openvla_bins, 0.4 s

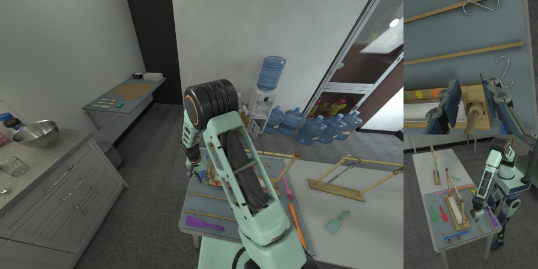R 11 263 774, 24 78 58, -96 12 23, 34. Base. Camera 1599, 0 -74 -67

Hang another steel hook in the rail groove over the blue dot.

95 146 162 147 125 182 63 128 128 128
